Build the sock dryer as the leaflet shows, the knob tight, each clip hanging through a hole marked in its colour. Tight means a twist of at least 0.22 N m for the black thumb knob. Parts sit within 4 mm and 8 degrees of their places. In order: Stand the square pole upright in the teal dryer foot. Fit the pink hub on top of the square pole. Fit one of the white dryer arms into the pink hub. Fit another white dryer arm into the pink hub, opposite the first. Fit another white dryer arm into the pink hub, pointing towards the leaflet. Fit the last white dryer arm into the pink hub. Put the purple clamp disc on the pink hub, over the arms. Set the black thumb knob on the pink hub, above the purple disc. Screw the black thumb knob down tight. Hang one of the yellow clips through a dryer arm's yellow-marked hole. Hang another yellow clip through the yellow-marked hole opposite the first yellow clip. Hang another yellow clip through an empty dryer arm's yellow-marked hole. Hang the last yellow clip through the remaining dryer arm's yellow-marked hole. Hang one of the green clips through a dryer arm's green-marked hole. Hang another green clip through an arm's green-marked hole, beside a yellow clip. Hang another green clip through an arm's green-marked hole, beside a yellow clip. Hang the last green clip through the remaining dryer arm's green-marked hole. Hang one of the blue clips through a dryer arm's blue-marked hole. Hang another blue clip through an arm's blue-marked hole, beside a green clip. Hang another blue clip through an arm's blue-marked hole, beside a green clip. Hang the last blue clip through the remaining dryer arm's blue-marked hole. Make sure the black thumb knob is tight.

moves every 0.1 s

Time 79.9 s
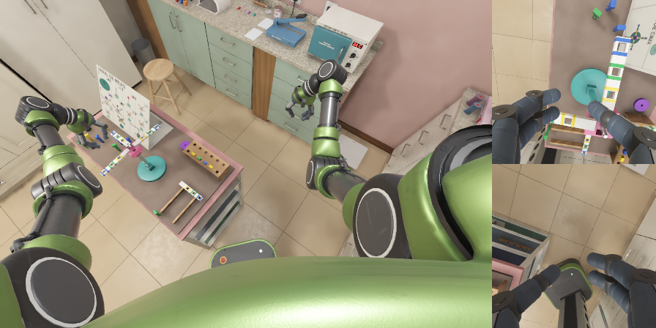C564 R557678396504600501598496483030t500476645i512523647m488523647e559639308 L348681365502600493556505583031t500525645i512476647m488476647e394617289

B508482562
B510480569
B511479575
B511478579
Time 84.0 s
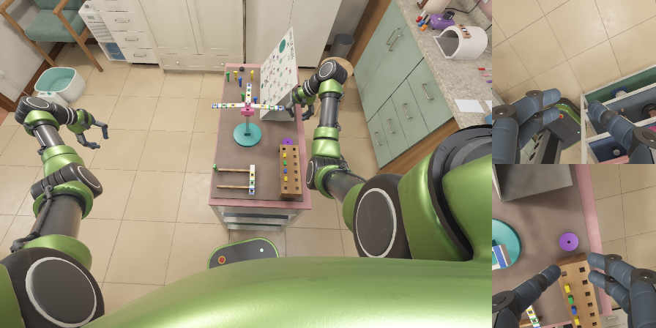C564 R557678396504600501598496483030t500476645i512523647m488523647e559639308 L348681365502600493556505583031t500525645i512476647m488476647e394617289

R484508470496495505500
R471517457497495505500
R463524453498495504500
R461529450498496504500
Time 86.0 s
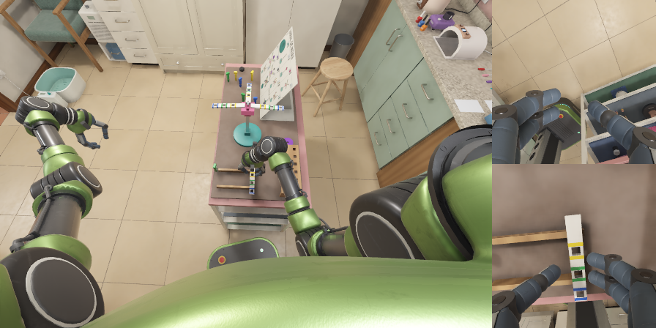C564 R506710343500600500600500495030t500476645i512523647m488523647e551654260 L348681365502600493556505583031t500525645i512476647m488476647e394617290

hold
hold
R502508502500499500500
R504517504500497500500
R504523505
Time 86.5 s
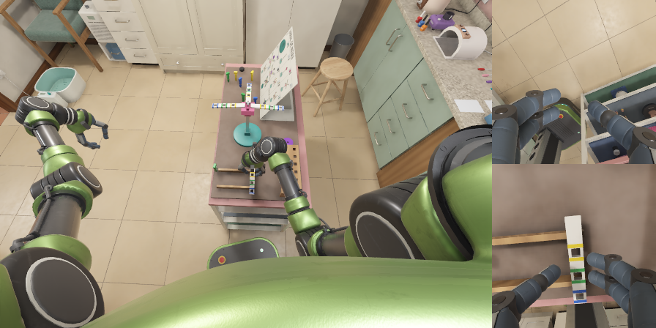C564 R507712343500600500600500497030t500476645i512523647m488523647e551654260 L348681365502600493556505583031t500525645i512476647m488476647e394617290

R504523504
R502521502
R502518500t500503500i500496500m500496500
R501513499t500504500i500495500m500495500
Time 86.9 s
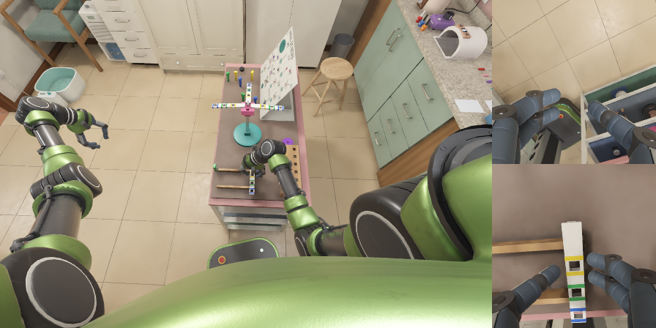C564 R507719344500600500600500498029t500476645i512523647m488523646e550654262 L348681365502600493556505583031t500525645i512476647m488476647e394617290

hold
R501504499t500504500i500495500m500495500
Rt500504500i500495500m500495500
Ri500495500m500495500
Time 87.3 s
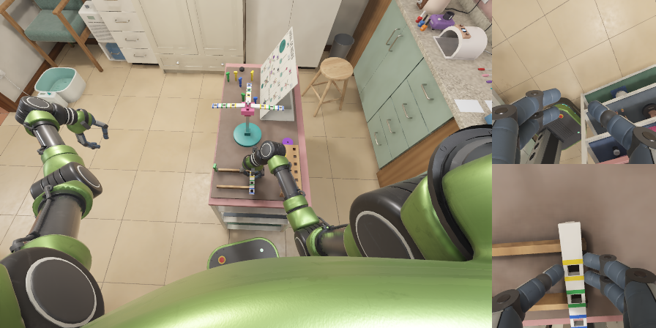C564 R507721344500600500600500498019t500481645i512517647m488517647e550654262 L348681365502600493556505583031t500525645i512476647m488476647e394617290

R501500500500501500500t500503499i500497499m500497499
Rt500513495i500490496m500490496
R501501500500502501500t500522489i500483492m500483492
R501500499500502501500t500525487i500481491m500481491
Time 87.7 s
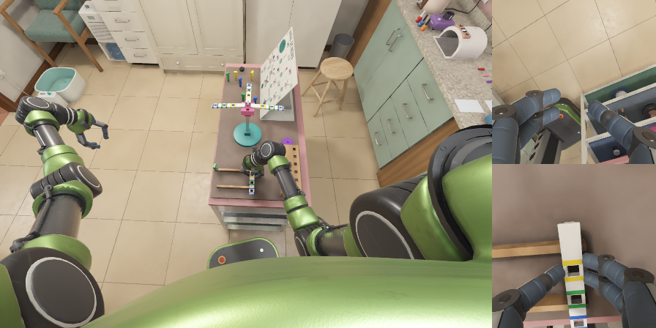C564 R507722345500600500600500497017t500482644i512516646m488516646e550654262 L348681365502600493556505583031t500525645i512476647m488476647e394617290

R501498499t500524488i500480492m500481492
R501491499500501500500t500523489m500480492
R501483499
R501476499i500479491
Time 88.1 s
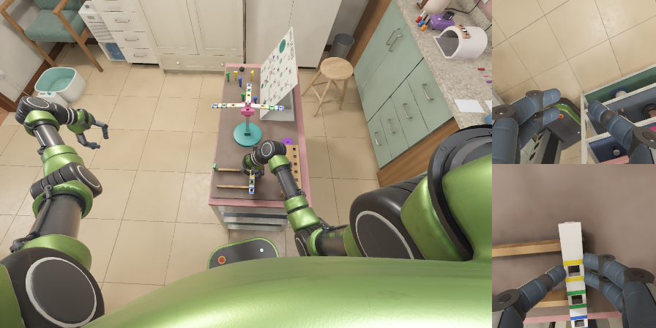C564 R507719344500600500600500496016t500484644i512516646m488516646e550654261 L348681365502600493556505583031t500525645i512476647m488476647e394617290

R501475499
R501481499
R501489499
hold
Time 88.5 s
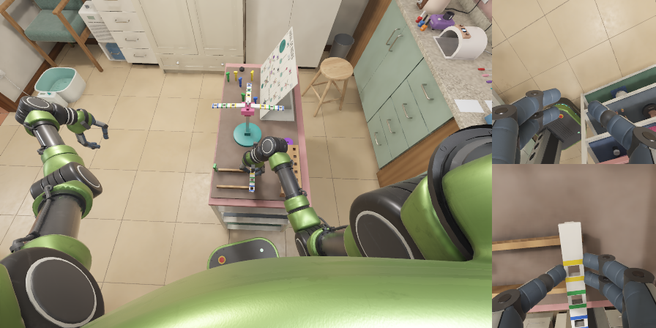C564 R507713344500600500600500496016t500484644i512516646m488516646e551654261 L348681365502600493556505583031t500525645i512476647m488476647e394617290

hold
hold
R504490516496498501500
R508481533492497502500
R513469549489496504500
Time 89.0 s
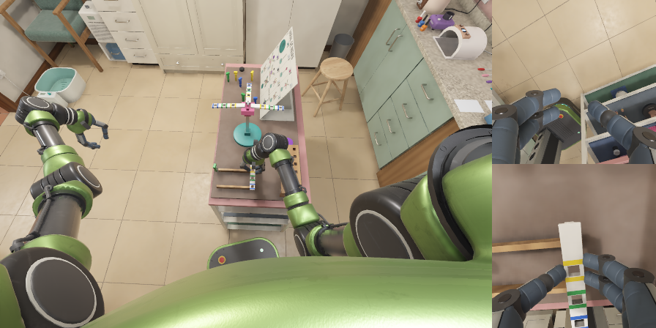C564 R508712346500600498600500496016t500484644i512516646m488516646e549654266 L348681366502600493556505583031t500525645i512476647m488476647e394617290

R517462554487496504500
R520455554488495504500
R520450551490495503500
R514445545494495503500t500522490m500479491
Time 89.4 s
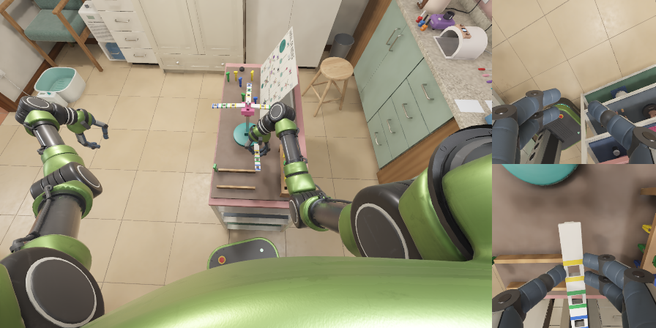C564 R513698364495599484600505502016t500484644i512516646m488516646e547649288 L348681365502600493556505583031t500525645i512476647m488476647e394617289

R504442539498496501500
R486442528505499499500
R470444521511503497500
R466446522515506495500
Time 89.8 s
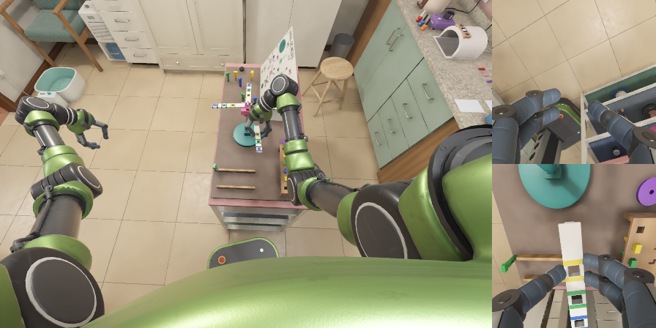C564 R511680375496599485600505504016t500484644i512516646m488516646e544644300 L348681365502600493556505583031t500525645i512476647m488476647e394617289

R470449529514507495500
R478462537511507495500
R484477541507505496500
R491491531
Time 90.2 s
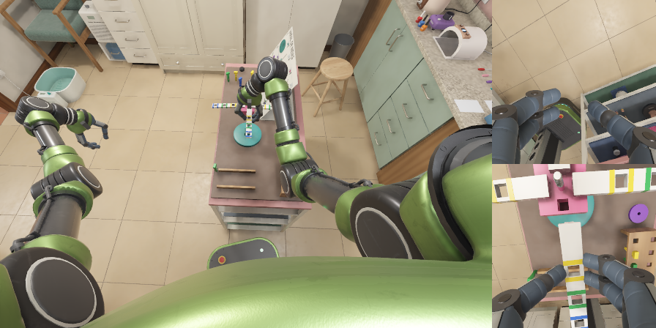C564 R503667387501600499600499497016t500484644i512516646m488516646e540639307 L348681365502600493556505583031t500525645i512476647m488476647e394617290

R496497518502502499500
hold
hold
R501498498
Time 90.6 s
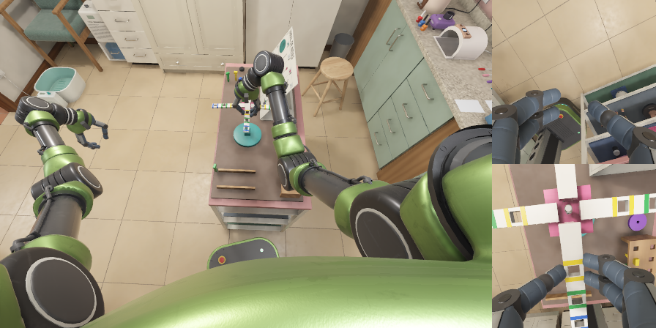C564 R501667391502600500600498495016t500484644i512516646m488516646e538637310 L348681365502600493556505583031t500525645i512476647m488476647e394617289

hold
hold
hold
R502502499
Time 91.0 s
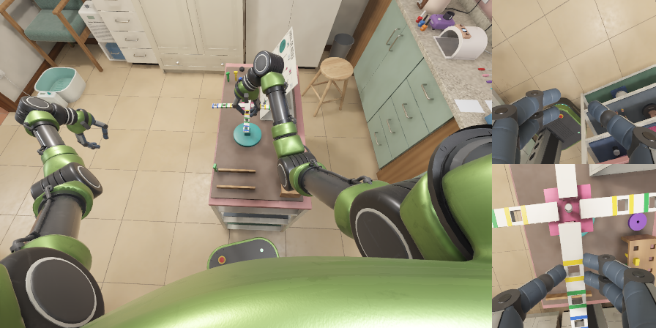C564 R501667391502600500600498495016t500484644i512516646m488516646e538637310 L348681365502600493556505583031t500525645i512476647m488476647e394617289

R502504499500499500500
R502506498
R502506498t500521491
R501507498
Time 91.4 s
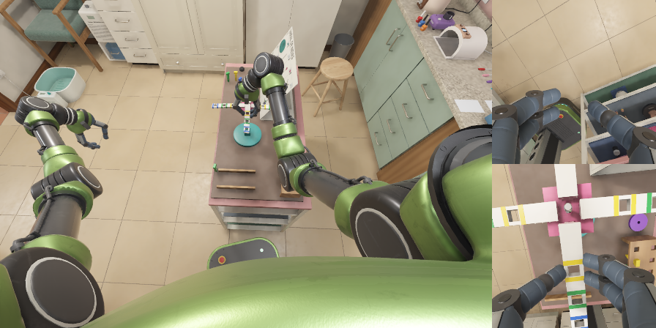C564 R501668391502600500600498496016t500483644i512516646m488516646e538637309 L348681365502600493556505583031t500525645i512476647m488476647e394617289

R501507498
R501507497
R501506495
R501505494
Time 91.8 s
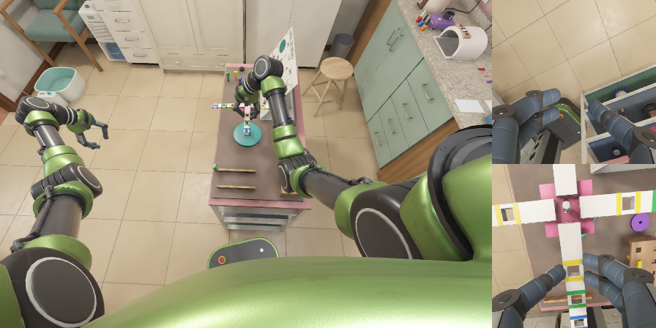C564 R501670391502600500600498496016t500483644i512516646m488516646e539638308 L348681365502600493556505583031t500525645i512476647m488476647e394617289

R501505494
R501504494
R501505495
R501506496
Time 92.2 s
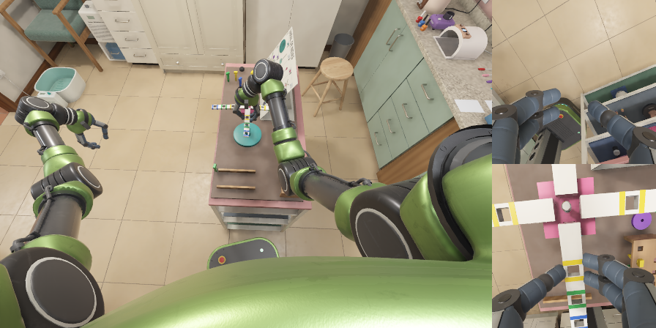C564 R501672389502600500600498496016t500483644i512516646m488516646e539639307 L348681365502600493556505583031t500525645i512476647m488476647e394617289

R501506497
hold
R501502499
hold
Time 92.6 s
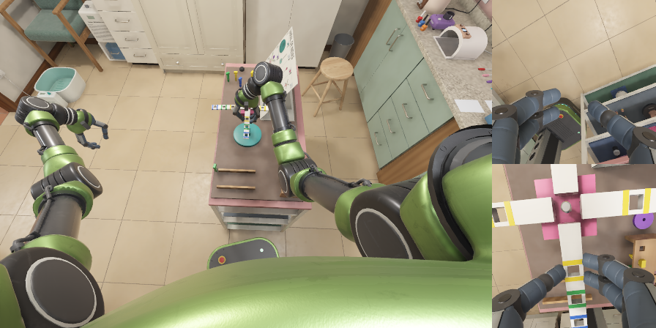C564 R501674388502600500600498496016t500483644i512516646m488516646e539640306 L348681365502600493556505583031t500525645i512476647m488476647e394617289

hold
hold
Rt500516493i500484493m500484493
R502498499t500506498i500494498m500494498
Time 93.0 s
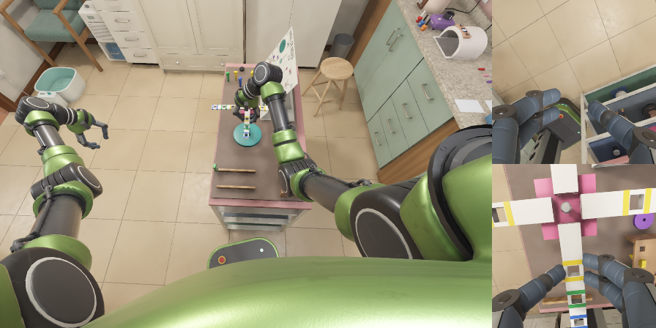C564 R501674388502600500600498496016t500483644i512516646m488516646e539640306 L348681365502600493556505583031t500525645i512476647m488476647e394617289

Rt500499500i500501500m500501500
R502495499
R507486498500500501500t500499500i500502500m500502500
R515476497t500498500i500503500m500503500
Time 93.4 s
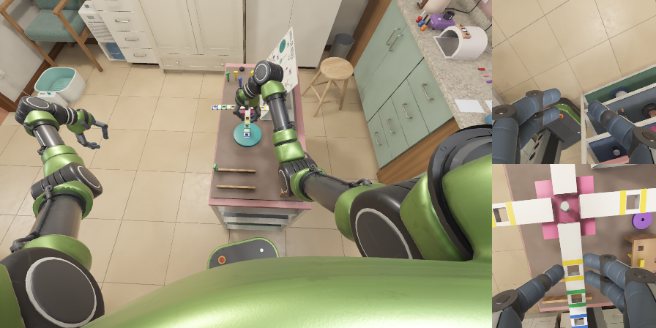C564 R502673388502600500600498496020t500481644i512518647m488518647e539640306 L348681365502600493556505583031t500525645i512476647m488476647e394617289

R534475493499499503500t500491500i500510500m500510500
R552483490498498505500t500481501i500517500m500518500
R565500487497498506500t500476501i500523500m500523500
R569516485496498505500t500482501m500518500
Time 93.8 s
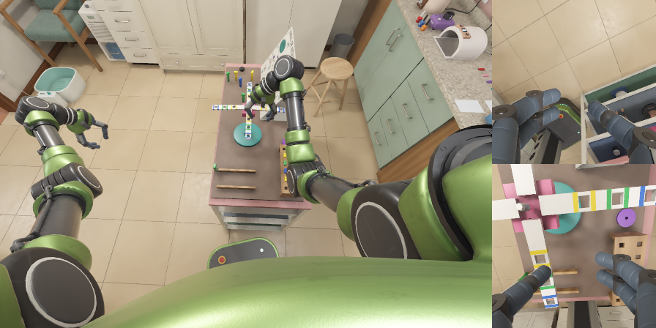C564 R517668386497600499600503498058t500461646i512536647m488537647e545641305 L348681365502600493556505583031t500525645i512476647m488476647e394617289

R567531486496499504500
R563541489496500503500i500505500
R559547493497502503500
R556550498499503502500
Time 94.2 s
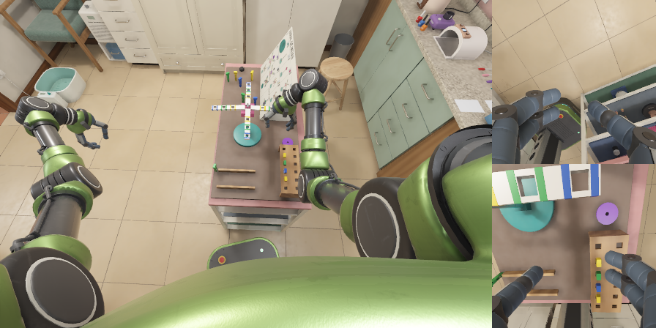C564 R537680383493600495600507497071t500455646i512543647m488543647e553644301 L348681365502600493556505583031t500525645i512476647m488476647e394617289

R554552505501505500500
R551554511503507499500
R543557518504508496500
R534559522505509495500
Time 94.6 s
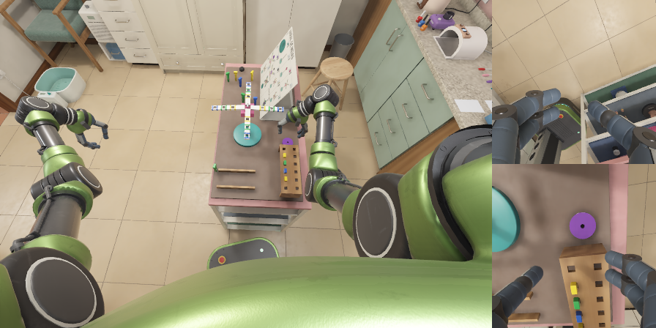C564 R552698387493600497599506490071t500455646i512544647m488543647e558644300 L348681365502600493556505583031t500525645i512476647m488476647e394617289

R517557522504509494500
R505551518502508494500
R497535511501505495500
hold
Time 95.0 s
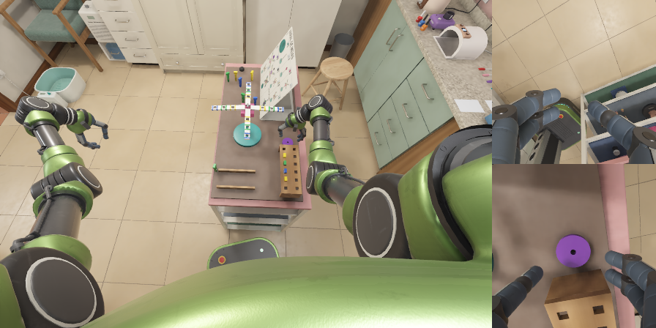C564 R555713392499600499598501482071t500455646i512544647m488543647e559641305 L348681365502600493556505583031t500525645i512476647m488476647e394617289

R498506501
hold
hold
hold
hold
